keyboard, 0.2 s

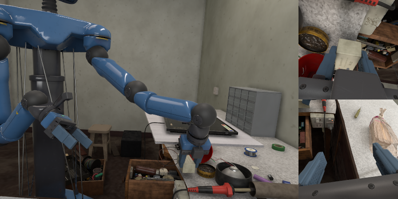R -203 229 540, 80 49 -33, -14 -38 -91, 94. L 163 324 634, -4 91 41, -100 0 -10, 47. Camera 382, 1 15 99, 100 -5 0

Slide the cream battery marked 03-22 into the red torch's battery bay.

L> d6 r8 s8 k1 e6 x10
